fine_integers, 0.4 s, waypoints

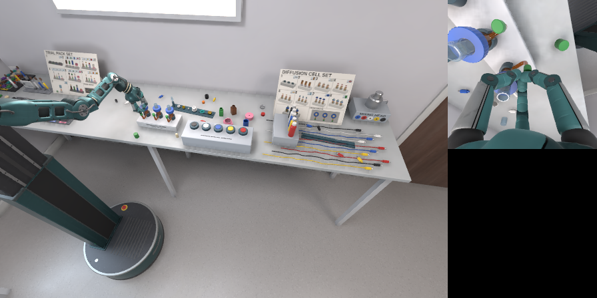R 156 556 126, 1 0 -100, -85 -53 -1, 1, tips 0 -11 153, 4 2 149, -10 6 153. Base. Camera 888 -295 986, -16 60 -79, 98 21 -3
15645,55600,12592,-27439,15118,-142,99,0,-1084,15265,377,218,14856,-969,560,15268,0,0,0

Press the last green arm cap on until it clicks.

15592,55650,10787,-27505,15171,-81,818,0,-1059,15267,1455,840,15602,-906,539,15243,4,1,4
